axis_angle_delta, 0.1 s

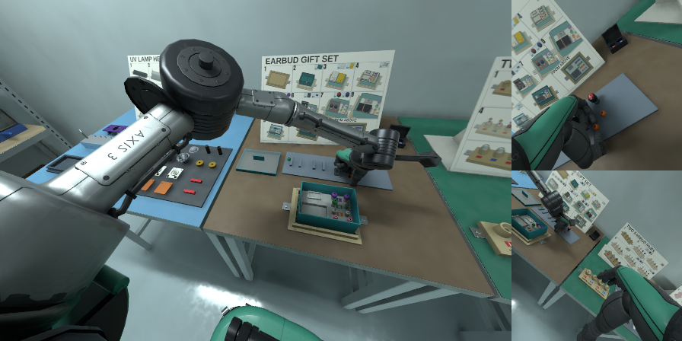R 302 -422 235, 0 0 -100, 98 21 0, 96, tips 15 -12 123, 21 106 124, 4 106 125, -13 107 122, -28 104 102. L 589 -85 2, -1 0 -100, -99 -12 1, 7, tips 18 -32 106, 18 -62 107, 6 -44 74, -10 -40 66, -21 -39 59. Base. Camera 170 32 424, 62 30 -72, 36 -93 -8

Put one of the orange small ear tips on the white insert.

right position: 0.0 0.0 0.0; thumb: 0.0 0.0 0.0; index: 0.0 0.0 0.0; middle: 0.0 0.0 0.0; ring: 0.0 0.0 0.0; little: 0.0 0.0 0.0
left position: 0.1 0.1 0.0; rotation: 0.09 0.97 0.23 0.1; gripper: 0.0; thumb: 0.0 -0.5 0.0; index: 0.1 0.5 0.1; middle: -0.1 0.0 0.0; ring: 0.0 0.0 0.0; little: 0.0 0.0 0.0
